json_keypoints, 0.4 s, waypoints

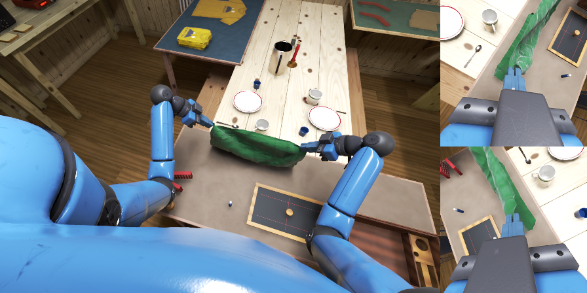R 539 -182 251, 21 63 -74, 95 -31 1, 2. L 539 206 250, 25 -63 -74, -93 -36 -1, 1. Base. Camera 94 20 867, 49 15 -86, 29 -96 0
{"right": {"points": [513.3, -258.4, 340.3, 528.7, -178.8, 251.2, 549.4, -185.7, 251.3]}, "left": {"points": [509.9, 281.2, 339.1, 529.6, 202.4, 250.2, 549.1, 209.9, 250.3]}, "base": [0.0, 0.0, 0.000]}

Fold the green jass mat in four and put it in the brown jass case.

{"right": {"points": [464.1, -259.8, 277.1, 470.4, -180.1, 187.0, 490.0, -184.2, 187.0]}, "left": {"points": [459.8, 283.0, 276.2, 470.0, 203.8, 186.0, 489.6, 209.0, 185.9]}, "base": [0.1, 0.0, 0.000]}
